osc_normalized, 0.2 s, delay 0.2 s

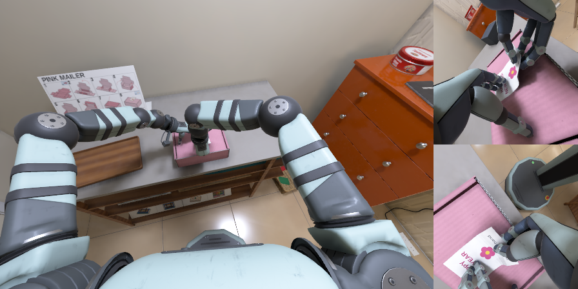R 528 30 899, 70 13 -71, -69 -13 -71, 0, tips 12 31 104, 17 39 104, 4 40 104, -11 38 102. L 572 92 889, 3 -4 -100, -36 93 -5, 81, tips 13 11 103, 18 -88 105, 4 -89 105, -10 -90 102. Base. Head -4 56. Camera 123 -3 1496, 56 -4 -83, -7 -100 0

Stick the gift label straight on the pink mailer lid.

[0.003, 0.000, 0.012, 0.000, 0.000, 0.000, 1.00, -0.003, -0.029, 0.006, 0.000, 0.009, 0.003, 0.000, 0.016, 0.003, 0.000, 0.000, 0.000, 0.000, 0.000, 0.000, 0.000, 0.000, 0.000, -1.00, 0.000, 0.000, 0.000, 0.000, 0.000, 0.000, 0.000, 0.000, 0.000, 0.000, 0.000, 0.000, 0.000, 0.000, 0.000, 0.000, 0.000]
